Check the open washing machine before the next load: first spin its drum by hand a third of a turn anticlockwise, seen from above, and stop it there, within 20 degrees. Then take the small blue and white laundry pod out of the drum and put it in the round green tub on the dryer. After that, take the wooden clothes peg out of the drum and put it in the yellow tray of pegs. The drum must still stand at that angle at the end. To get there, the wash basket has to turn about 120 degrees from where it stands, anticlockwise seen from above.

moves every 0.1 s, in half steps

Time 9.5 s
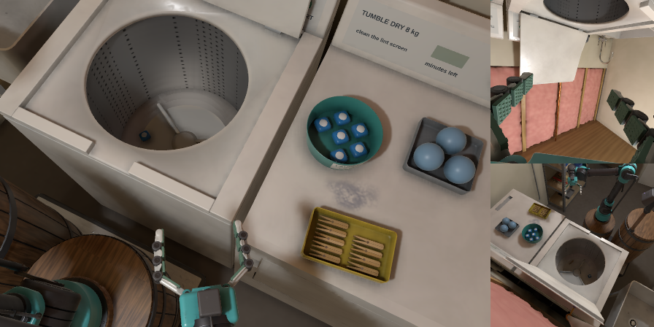C568 R484667287484516597402490485116

R498498501500500500460
R495498512498500496460
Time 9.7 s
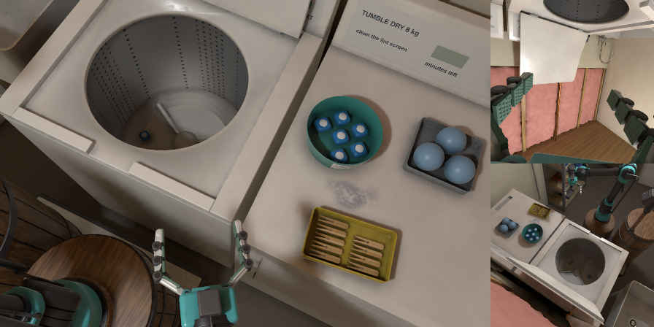C568 R484667287484516597402490485116

R491500531496498493460
R485504559492496488500
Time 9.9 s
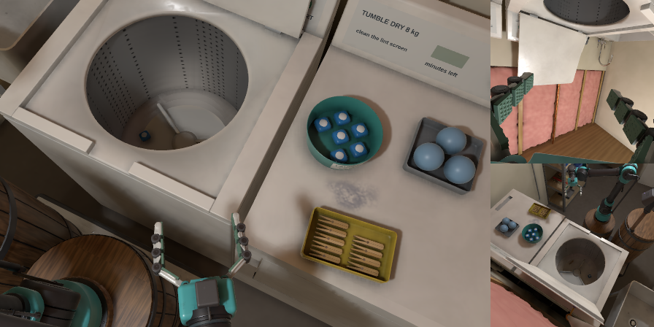C568 R483668292483519597402493484112

R480508587489494483460
R474508608486492478460
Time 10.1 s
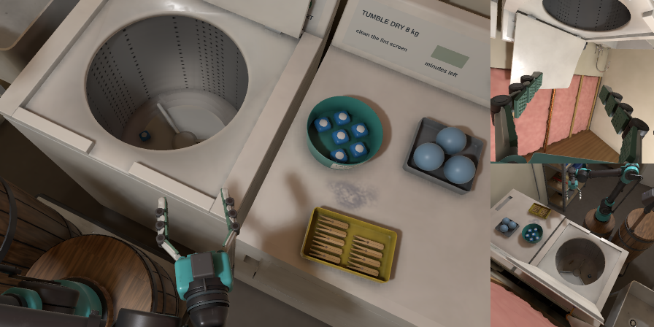C568 R481669302482524595402499482087

R471510618483492475460
R469510624482490473472
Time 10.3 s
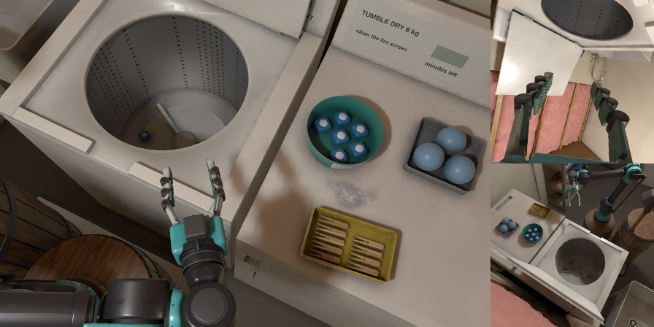C568 R478670315481532593403506478058

R467510625485488474500
R468510626485488474500
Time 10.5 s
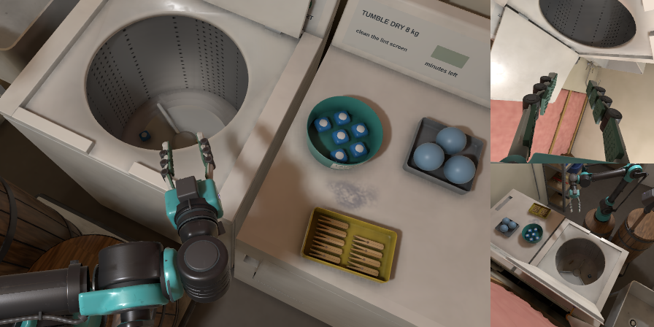C568 R475672328480540590405514472052

R468508626485488474500
R468508626484486477500
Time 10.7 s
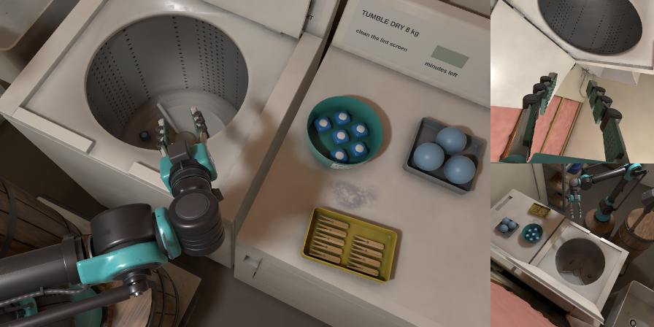C568 R471673342479547586408521466052

R470510626484484477500
R469512624485484476500
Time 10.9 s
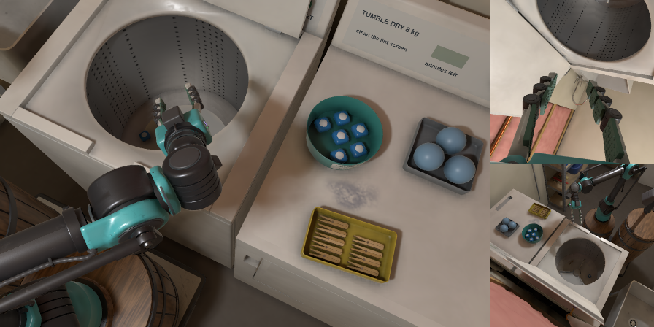C568 R468674355478554581412526459052

R467516625486482478500
R467524623486482478500
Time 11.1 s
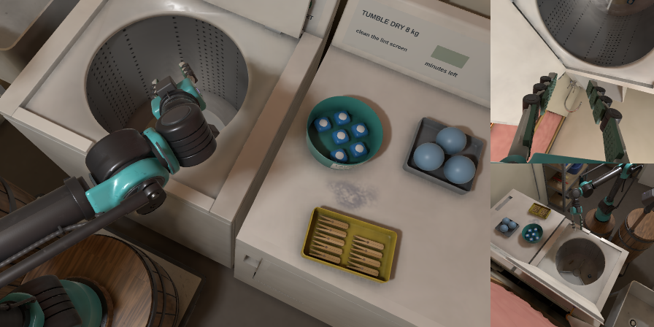C568 R465676369477560576418530452052

R466532621485480479500
R465542615485480480500
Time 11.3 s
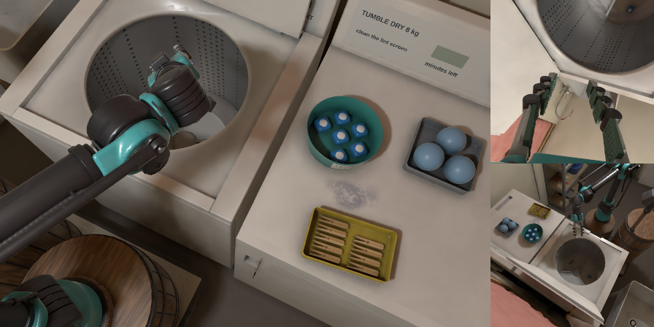C568 R461680381477567571424533444052

R463554611486478482500
R461568603486478482500
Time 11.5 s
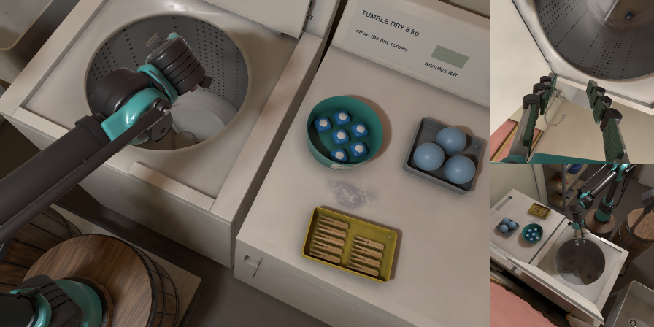C568 R458687393475572565431535436052

R461578594485476483500
R461590581485476483500
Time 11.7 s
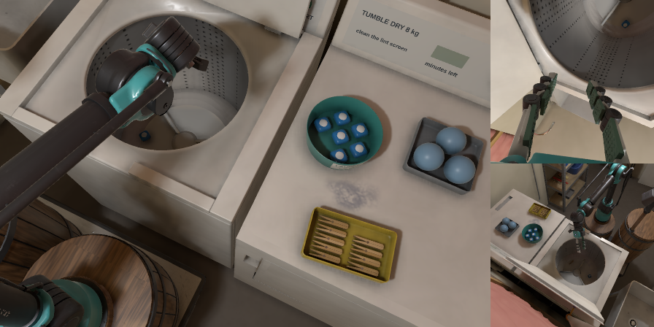C568 R454696403475577559439535428052

R460600570486476485500
R461606556486476487500
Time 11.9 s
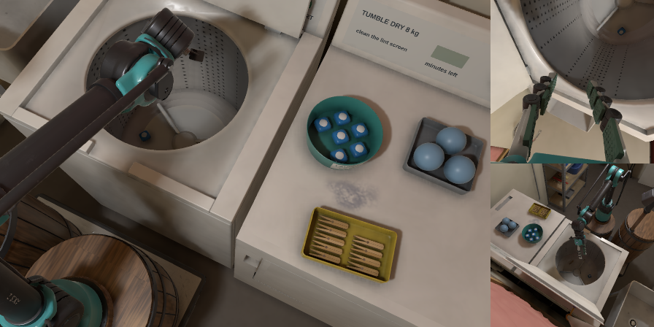C568 R449708410474581552448534422052

R462612544485474488500
R465616532485472488500
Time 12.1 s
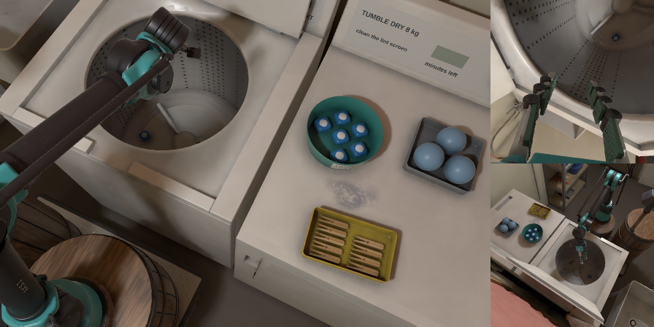C568 R446720415473585545458531415052

R464618523486472489500
R466620513486474489500
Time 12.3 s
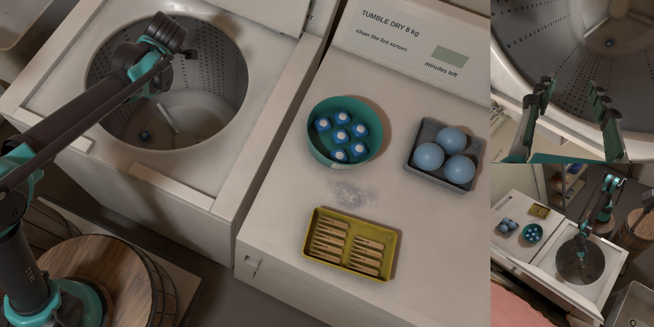C568 R442733417472588538468528410052

R468622508486474489500
R470622502485472492500
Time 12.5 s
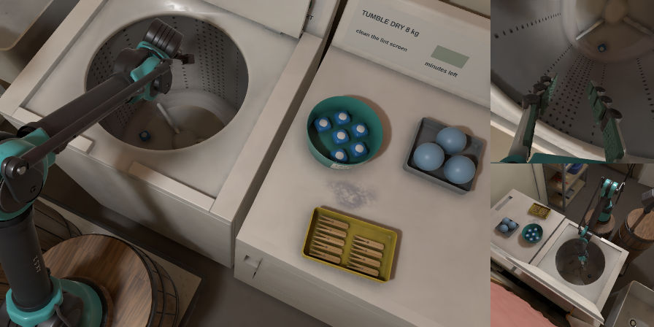C568 R439747418472591531478525406052

R470622502484470495500
R470622502484470495500
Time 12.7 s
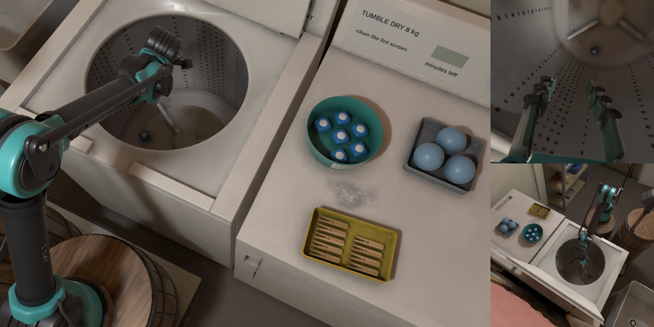C568 R435761418471593522489520403052

R470622502486472494500
R470622502487472496500
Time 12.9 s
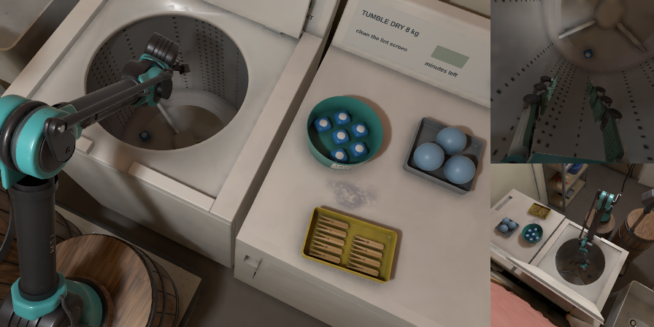C568 R432774418471594515499515401052

R470622502486470498500
R470622502484470499500
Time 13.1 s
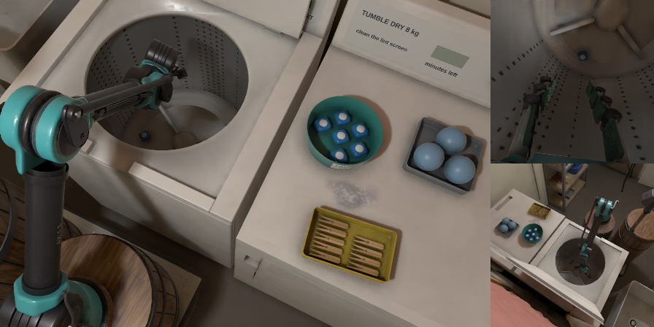C568 R429788419470595506510510401052

R468622503485470501500
R470622502487472500500
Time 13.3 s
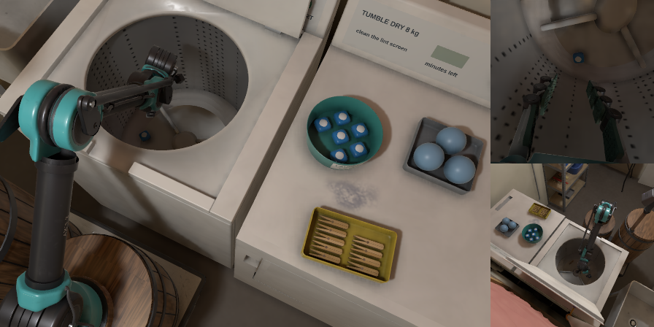C568 R426802419469595498521505402052

R470622502487472502500
R470616502486472503500
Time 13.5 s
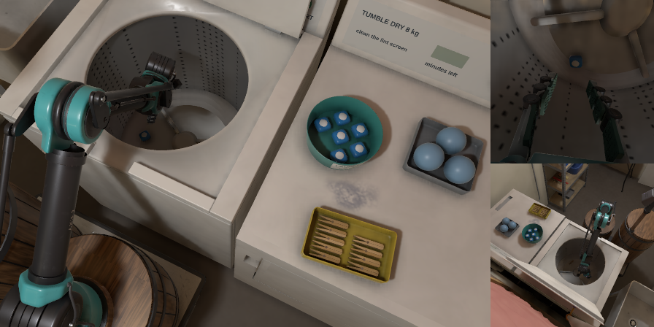C568 R423815419469595490531500405052

R474608502487474505500
R479588502490478503500
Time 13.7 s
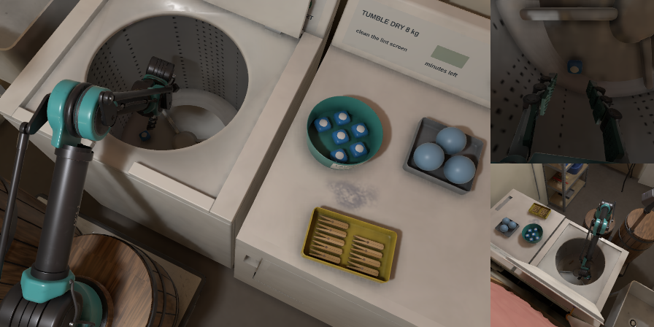C568 R420827419469593483540497408052

R485562501493484504500
R489532501496492502500
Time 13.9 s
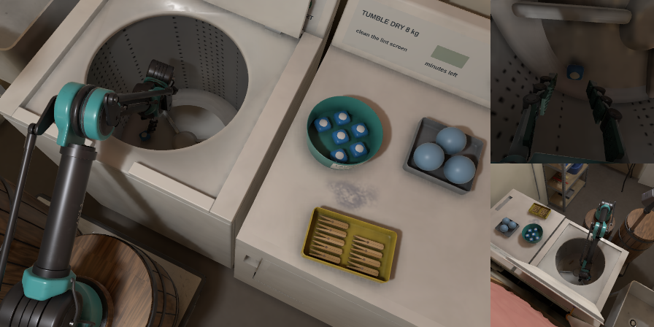C568 R419833420468593479545495411052

R496510500
hold
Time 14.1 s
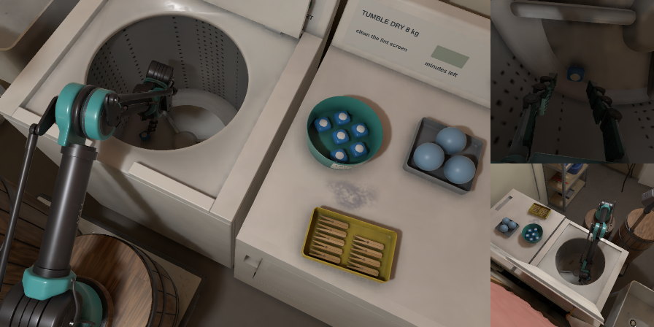C568 R418833420469593479545495411052

hold
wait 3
R500496500
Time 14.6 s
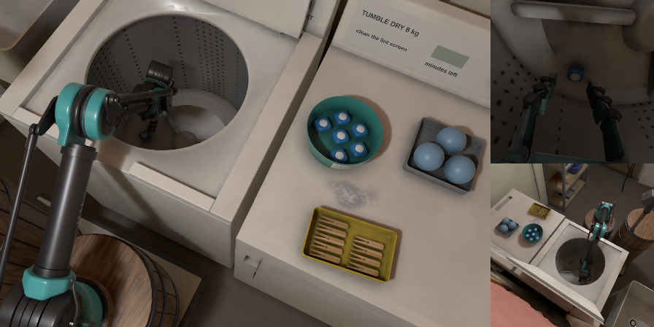C568 R418833420469593479545495411052

R500494500
hold
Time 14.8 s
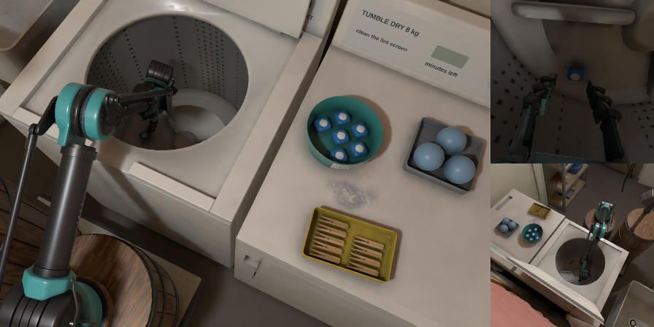C568 R418833420469593479545495411052

hold
R499500498
R495512491500498500500
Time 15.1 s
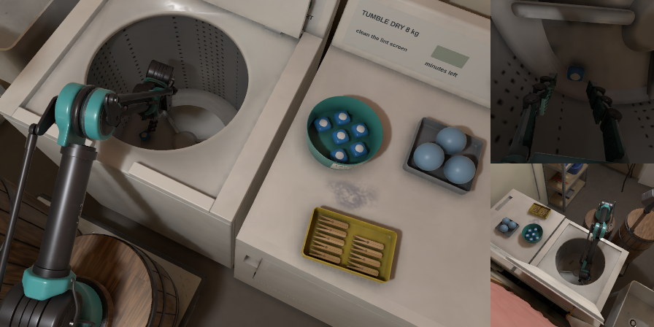C568 R418833420469593479545495411052

R493526486
R488540481499498498500
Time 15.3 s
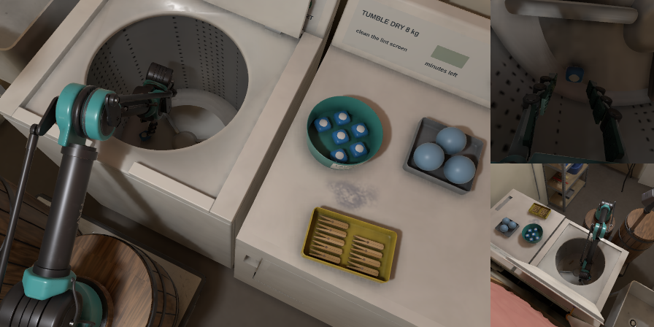C568 R418836418469593479545495411052

R485548480
R486542485
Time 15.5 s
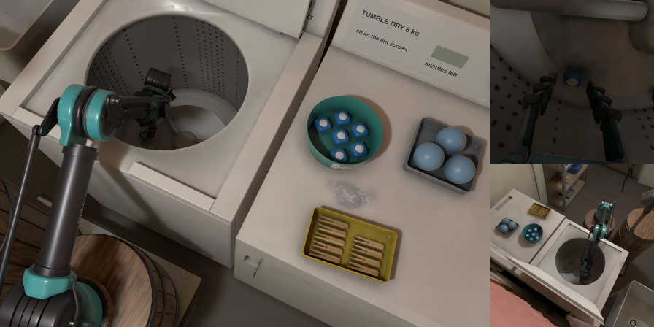C568 R416841416470593478546494411052

R490530489
R495516494
